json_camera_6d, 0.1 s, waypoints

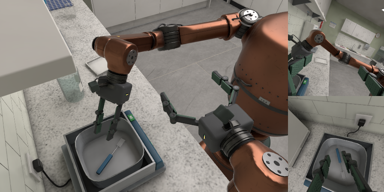R -133 116 708, -26 91 33, -87 -37 33, 40. L 116 -30 551, -36 -64 68, 92 -38 13, 138. Camera 834, 0 -67 -74
{"right": {"position": [-0.133, 0.116, 0.708], "rotation": [-0.425, 0.198, -0.883, -0.867, -0.370, 0.334], "gripper": 0.040}, "left": {"position": [0.116, -0.030, 0.551], "rotation": [-0.171, -0.668, -0.724, 0.917, -0.377, 0.132], "gripper": 0.138}}

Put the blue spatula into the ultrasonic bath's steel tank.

{"right": {"position": [-0.133, 0.115, 0.708], "rotation": [-0.425, 0.201, -0.882, -0.868, -0.368, 0.334], "gripper": 0.040}, "left": {"position": [0.117, -0.030, 0.551], "rotation": [-0.171, -0.668, -0.724, 0.917, -0.377, 0.132], "gripper": 0.138}}
